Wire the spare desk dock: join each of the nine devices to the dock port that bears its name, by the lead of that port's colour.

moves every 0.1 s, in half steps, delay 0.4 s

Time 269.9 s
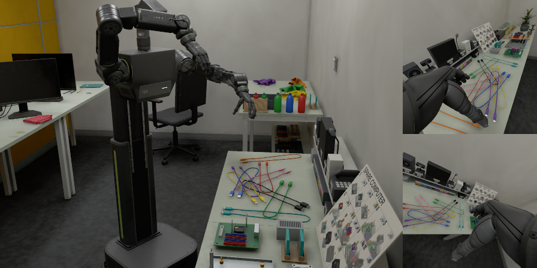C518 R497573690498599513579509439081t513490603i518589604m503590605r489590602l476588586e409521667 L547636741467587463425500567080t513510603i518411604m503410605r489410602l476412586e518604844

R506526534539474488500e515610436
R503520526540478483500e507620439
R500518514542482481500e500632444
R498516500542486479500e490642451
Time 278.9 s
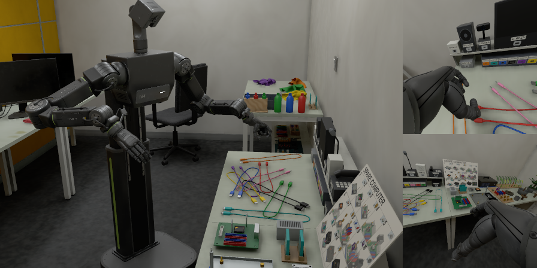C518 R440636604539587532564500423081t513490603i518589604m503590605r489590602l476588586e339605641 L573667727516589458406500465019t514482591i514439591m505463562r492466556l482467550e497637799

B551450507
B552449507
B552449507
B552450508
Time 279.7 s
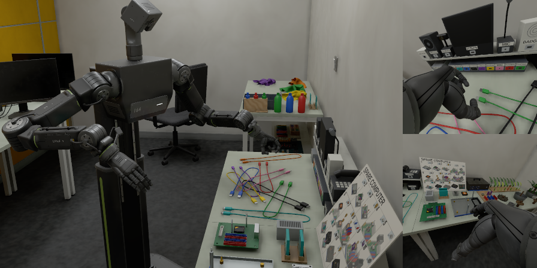C518 R447637548537586534567500426081t513490603i518589604m503590605r489590602l476588586e345605577 L574667676517589459408500462019t514482591i514439591m505463562r492466556l482467550e495637743

B543458506
B541460506
B538464505
B534468505
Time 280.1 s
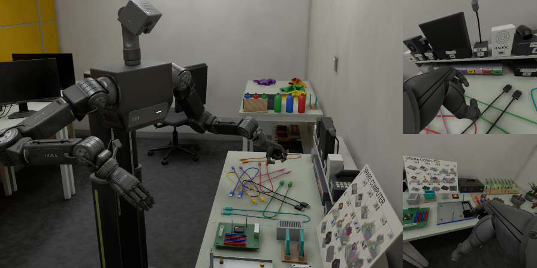C518 R452637515537586535569500427081t513490603i518589604m503590605r489590602l476588586e349605546 L576667646518589459409500459019t514482591i514439591m505463562r492466556l482467550e496637715

B529471504
B525475504
B520480503
B515485502
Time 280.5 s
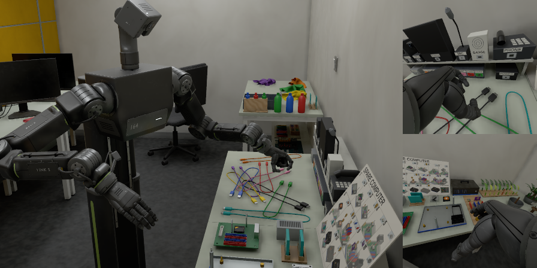C518 R456637496536586535570500428081t513490603i518589604m503590605r489590602l476588586e352605522 L578667629519589459409500458019t514482591i514439591m505463562r492466556l482467550e496637693

B510490501
B506495501
hold
hold
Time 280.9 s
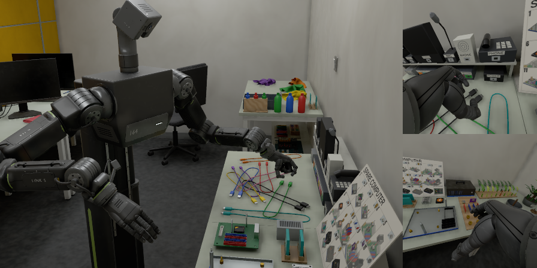C518 R458637484536586535570500429081t513490603i518589604m503590605r489590602l476588586e354605509 L579667618519589460410500457019t514482591i514439591m505463562r492466556l482467550e497637681

hold
hold
hold
L502516504500494500500
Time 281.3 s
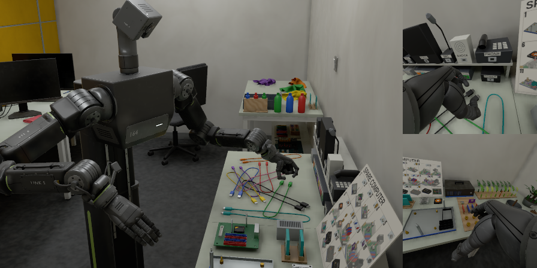C518 R458637482536587535570500429081t513490603i518589604m503590605r489590602l476588586e355605507 L579667616519589459410500457019t514482591i514439591m505463562r492466556l482467550e497637679

L505538509500488500500
L508568517500476500500
L513592523502470500500
L519604530502468502500e483532452
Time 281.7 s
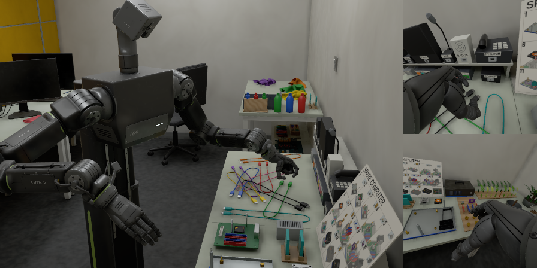C518 R458637482536587535570500429081t513490603i518589604m503590605r489590602l476588586e355605507 L579668616520589460410500456019t514482591i514439591m505463562r492466556l482467550e497638679

L524604538502470502500e491524459
L527582539500480500500e501512474
L522560538500488500500
L515530527
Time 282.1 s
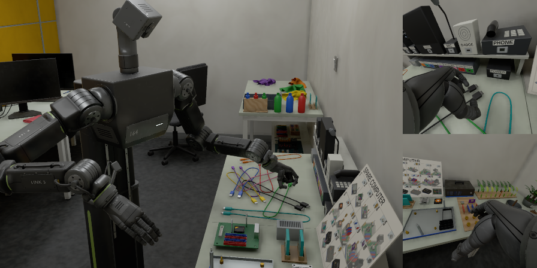C518 R458637482536587535570500429081t513490603i518589604m503590605r489590602l476588586e355605507 L582683620525590464418500443019t514482591i514439591m505463562r492466556l482467550e493643671

hold
hold
hold
L511508487500498500500
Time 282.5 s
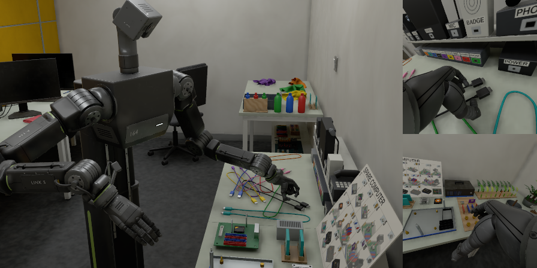C518 R458637482536587535570500429081t513490603i518589604m503590605r489590602l476588586e355605507 L586695627528590466424499435019t514482591i514439591m505463562r492466556l482467550e493645668

L519518474
L517526474500498500500
L508528485
L497520492
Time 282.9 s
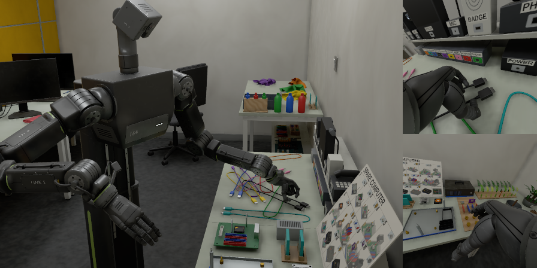C518 R458637482536587535570500429081t513490603i518589604m503590605r489590602l476588586e355605507 L587696626528590467424500435019t514482591i514439591m505463562r492466556l482467550e494645667

L491508493
L487502491
L487500491
L489506493
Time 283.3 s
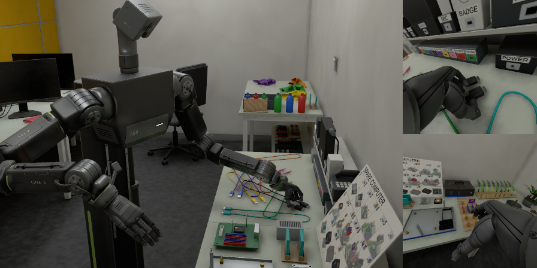C518 R458637482536587535570500429081t513490603i518589604m503590605r489590602l476588586e355605507 L589700622528590467425500434019t514482591i514439591m505463562r492466556l482467550e496647662

L494512497
L498512500
hold
hold
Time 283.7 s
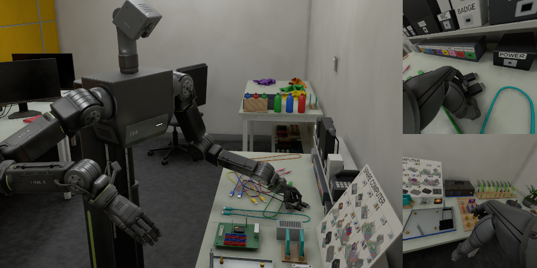C518 R458637482536587535570500429081t513490603i518589604m503590605r489590602l476588586e355605507 L587701621529590467425500434019t514482591i514439591m505463562r492466556l482467550e495647661

hold
Lt500497500i500503500
Lt501495500i501505500
hold
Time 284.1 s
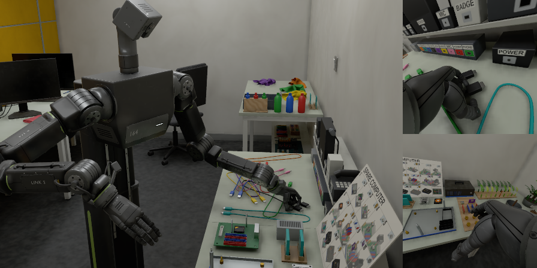C518 R458637482536587535570500429081t513490603i518589604m503590605r489590602l476588586e355605507 L587702620529590467425500434019t514482591i514439591m505463562r492466556l482467550e495648660

Li501505500
Li500505500
Lt500499500i500505500
Lt500498500i500505500
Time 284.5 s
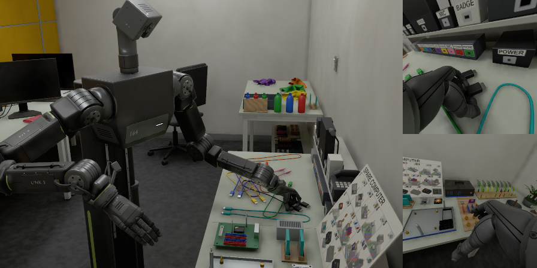C518 R458637482536587535570500429081t513490603i518589604m503590605r489590602l476588586e355605507 L587702621529590467425500434013t514479591i515443591m505463562r492466556l482467550e495648660

Lt500496498i501504498r500500499
Lt501485493i503514492m500500498r500500498l500500498
Lt503476486i505521484m500500497r500500497
L498498502t503474484i505524481l501500498
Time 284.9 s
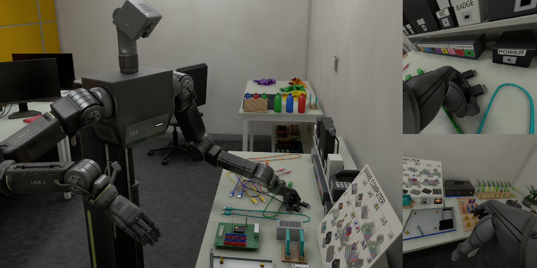C518 R458637482536587535570500429081t513490603i518589604m503590605r489590602l476588586e355605507 L587702621529590467425500434009t514477591i515447592m505463562r492466556l482467550e495648660

L498486502t504472482i505526479m500500497r500500498l501499498
L498470502r500500498
L501448508500496498500m500500497r500500498l500500498e504492520
L502434520500492500500r500500498l500500498
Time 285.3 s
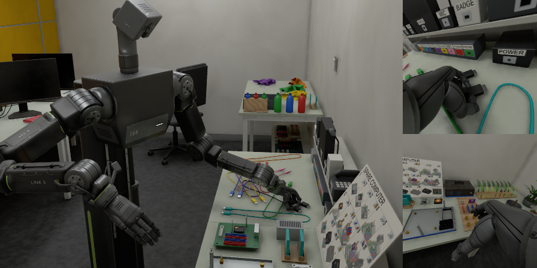C518 R458637482536587535570500429081t513490603i518589604m503590605r489590602l476588586e355605507 L587702621529590467425500434007t515476590i516448592m505463560r492466553l482467548e494648660

L505426548500484500500
L508424576500474500500m500500498r500500498l500500498
L513420597500466500500
L512422607500462500500
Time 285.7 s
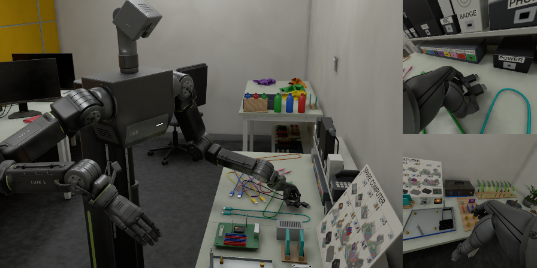C518 R458637482536587535570500429081t513490603i518589604m503590605r489590602l476588586e355605507 L587695622530590468426500432007t515475591i515447592m505463557r492466551l482466546e495646663

L513428613500460500500t503473480m500499498r500499498l500499499e505484530
L515438617500460500500e509484529
L516460625502458500500e509484525
L517482631502458500500e506486519
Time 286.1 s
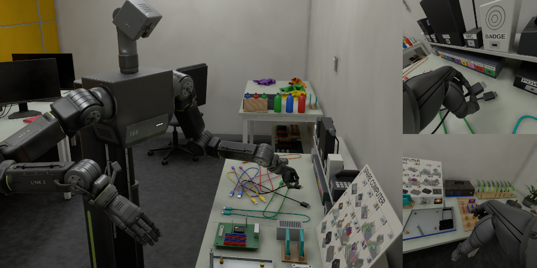C518 R458637482536587535570500429081t513490603i518589604m503590605r489590602l476588586e355605507 L589681637535590473440500420007t516475591i515447592m505463555r492466549l482466544e494644669

L517502635502460500500r499499499e506488515
L517516635500462500500e509490513
L517526633500462500500e515490508
L516536627502462500500e523490504
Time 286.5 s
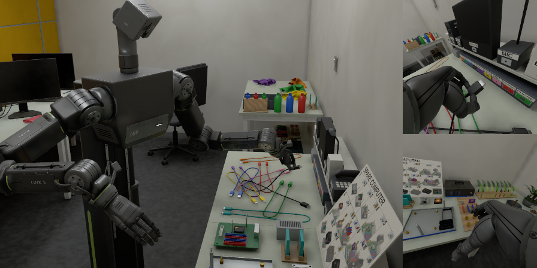C518 R458637482536587535570500429081t513490603i518589604m503590605r489590602l476588586e355605507 L592672659540590483462500408007t517475591i515447592m505462553r492465547l482465543e495641674

L516562607502464500500e529494489
L513586581502470500500e534500476
L510590549502478500500e531504470
L505582526502486500500e527504471
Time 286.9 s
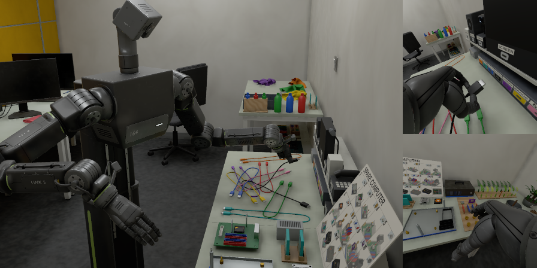C518 R458637482536587535570500429081t513490603i518589604m503590605r489590602l476588586e355605507 L596678685543590494487500401007t517475591i515447592m505462553r491465547l482465543e498639676

L501566512
L499554506500496498500
L498546504
L498540502
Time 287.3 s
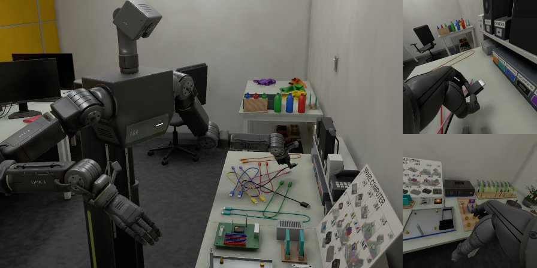C518 R458637482536587535570500429081t513490603i518589604m503590605r489590602l476588586e355605507 L598691694543590499499500400007t517475591i515447592m505462553r491465547l482465543e503639671

L498526500
L498512500
hold
hold
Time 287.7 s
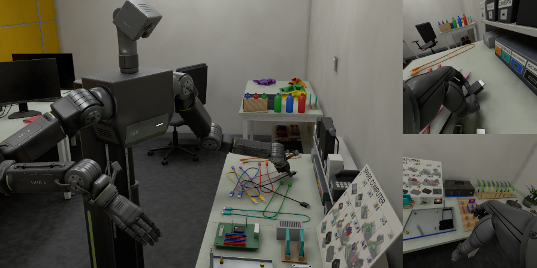C518 R458637482536587535570500429081t513490603i518589604m503590605r489590602l476588586e355605507 L598700695544590500500500400007t517475591i515447592m505462553r491465547l482465543e506640668

Lt501474480r500499500
Lt500479486i505522485
Lt500492496i502509496r500500499
Lt500501500i500499500r500501500
hold
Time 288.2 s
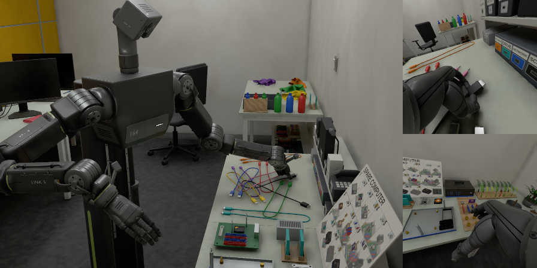C518 R458637482536587535570500429081t513490603i518589604m503590605r489590602l476588586e355605507 L598702695544590500500500400007t517475591i515447592m505462553r491465547l482465543e507640667

Lt500502500i499498500
Lt500502500i499498500
Lt499506500i499494500m500500501r500500501l500500501
Lt498507499i499492499m500501505r500502502l500501503
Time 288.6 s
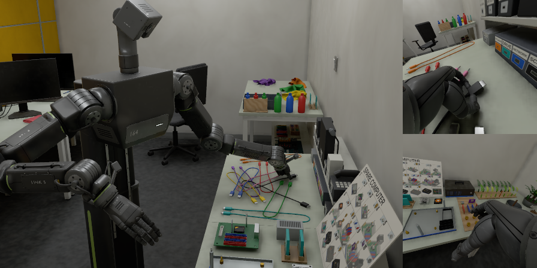C518 R458637482536587535570500429081t513490603i518589604m503590605r489590602l476588586e355605507 L598702695544590500500500400009t516476591i515446592m505462553r491465547l482465543e507640667

Lt498505499i499495499m500500505r500501505
Lm500500505r500501503l501501504
L498496500t499500500m500500505r500500502l501501503
L498486500m500501504r500499503l501501503
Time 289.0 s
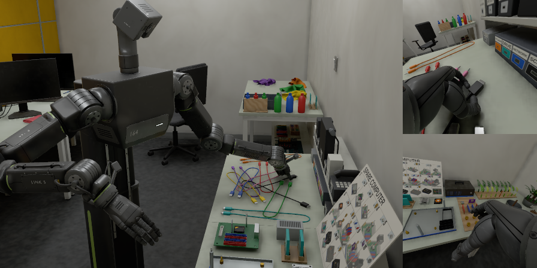C518 R458637482536587535570500429081t513490603i518589604m503590605r489590602l476588586e355605507 L598702695544590500500500400017t515482591i514440592m505463555r491466548l482466544e507640667

L498474500r500499503
L498458500r500499503
L498448500r500500502l500500501
L498446500
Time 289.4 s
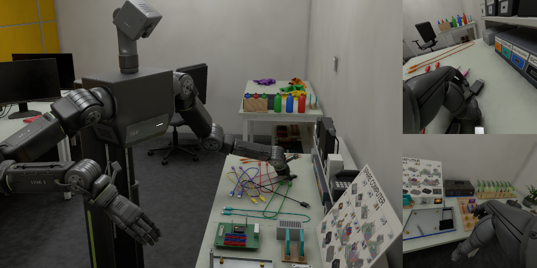C518 R458637482536587535570500429081t513490603i518589604m503590605r489590602l476588586e355605507 L598702695544590500500500400020t514484590i514438591m505463561r492467552l482467548e506640667

L498452502
L498468500
hold
hold
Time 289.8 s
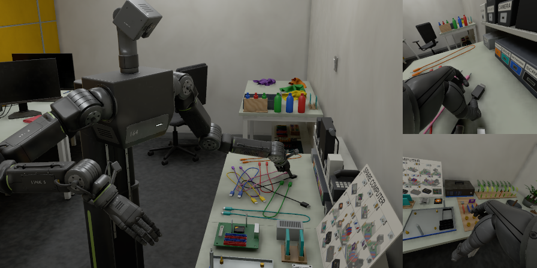C518 R458637482536587535570500429081t513490603i518589604m503590605r489590602l476588586e355605507 L598694695544590500500500400020t514483591i514438591m505464562r492466555l482467550e504640670

hold
hold
Ri499500500m500494500r500499500
Ri498500500m500472495r500483501l501493503
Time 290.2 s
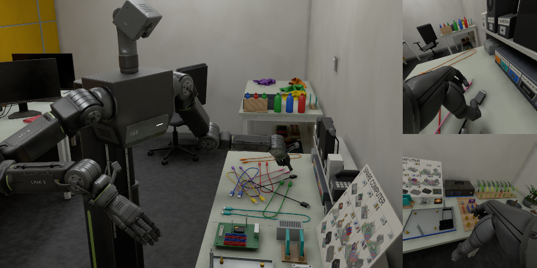C518 R458637482536587535570500429081t513490603i518589604m503590605r489590602l476588586e355605507 L598689695544590500500500400020t514483591i514438591m505464562r492466555l482467550e503640671

Ri496500500m501453477r501456489l503469505
Ri496500500m502457464r502447464l506449488
Rm502476467r502464455l505455464
Rm501493481r501487468l505478461
Rm500498493
Rm500500495r500500498
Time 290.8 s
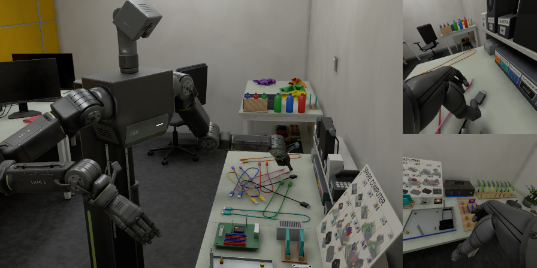C518 R458637482536587535570500429067t513490603i515589604m503551592r490557598l478567591e355605507 L598689695544590500500500400020t514483591i514438591m505464562r492466555l482467550e503640671

R496500502t500502501i500497501r500501497l500500497 L498498500
R488502501500504500500t500508501i500492499 L495490491500506500500
R476504501500510500500t500510498i500488493l500500499 L490480481500514500500
R464506500500516500500t500512494i500488489 L480464464500526500500e461500530
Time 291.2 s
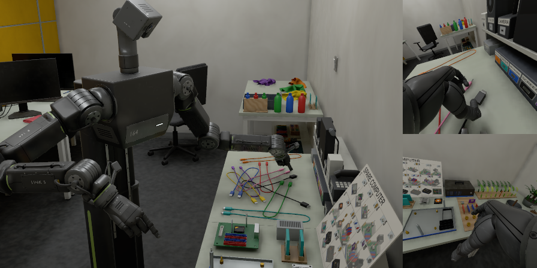C518 R458637482536587535570500429060t513489603i513588604m505536565r491533558l482533551e355605507 L598689695544590500500500400020t514483591i514438591m505464562r492466555l482467550e503640671

R454508501498520500500i500490488 L472450449500536500500e448496540
R438512501498526502500i500490492 L466436429500548498500e441492547
R426516500498532502500i501490496 L463424418498556498500e439486549
R413518500498536504500t499496490i501493499 L458418410498562498500e443478553
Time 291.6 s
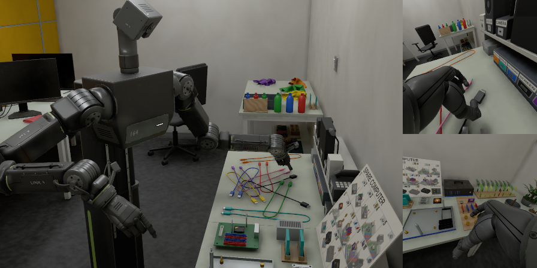C518 R455637482537587533567500425043t512499602i513574599m505537562r491534556l482533550e353608511 L597686691544590497493500400020t514483591i514438591m505464562r492466555l482467550e500640673

R405520498498540504500t499500488i501495500 L457414406498564498500e454470553
R401522499498542504500t500508491 L457414406498564498500e466464552
R399522499498544504500t501510494i500498500 L459414404498564498500e475460551
R399522499498544504500t501509497e497534619 L459416404498566500500
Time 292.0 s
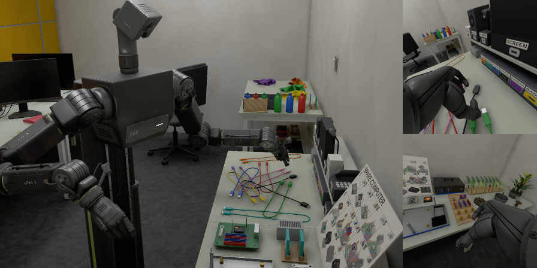C518 R443640482542587525552500414031t513506600i514562591m505537562r491534556l482533550e347615525 L590674677542589483462500407020t514483591i514438591m505464562r492466555l482467550e489638682

R401522499498544504500t500505499i500497499e511538616 L459418402498566500500
R403522499500544504500t500508498i502488496m500500498r500500498l500500499e520538608 L459426402498566500500
R403524497500544504500t500501500i500500501m500499500r500500499l501500500e531536599 L459438400496566498500
R403524497500544504500t500502499i500499500e532530589 L461452400496568500500
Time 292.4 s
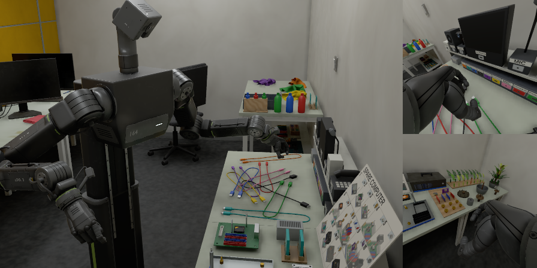C518 R428643481545588514531500405021t514514591i514559591m505537562r491534556l482533550e342619546 L584660662535589470433501426020t514483591i514438591m505464562r492466555l482467550e484631691

R403524497500544504500t500500501i499506502m500500501r500500501l500500501 L461462400496568500500
R405522496500544504500 L461470400496568500500
R405522496500542504500t500500501 L458474398496568500500
R405522496500542504500 L458476396496568500500
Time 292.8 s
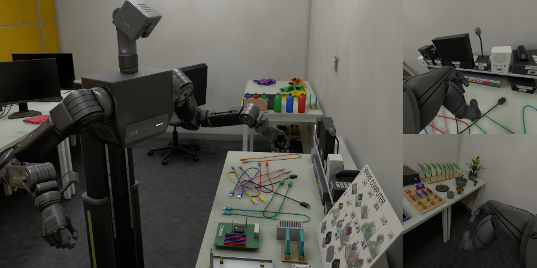C518 R410647480546589502504500400013t514520590i515554590m505536562r491534555l482533549e347625565 L576648644520588458409501458020t514483591i514438591m505464562r492466555l482467550e486624697

R405522496500542504500i500501500 L460478398496566500500
R413522496500540504500 L462478398496566500500e576450500
R423520496502536504500 L463480401496564500500e582444495
R435516495502530502500 L466480411498558500500
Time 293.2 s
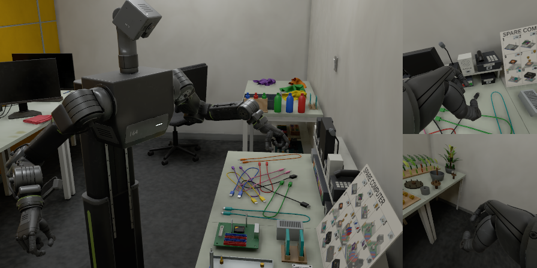C518 R392651479543590490477500403014t514521591i514558591m505536562r491534556l482533550e351627576 L568642626501588452400500498020t514483591i514438591m505464562r492466555l482467550e493617700

R449514498500524502500 L471484423498548500500
R459510496500520502500 L479486442498536502500
R470508497500514502500 L486490461498526502500
R482504498 L492494481
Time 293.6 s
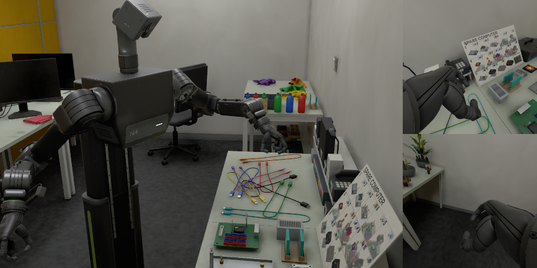C518 R377655479537591481455500411015t514520591i514559591m505537562r491534556l482533550e354628580 L560639608482587455407500537020t514483591i514438591m505464562r492466555l482467550e507608699

R492502501500504500500 L497498492
L500498498
hold
hold
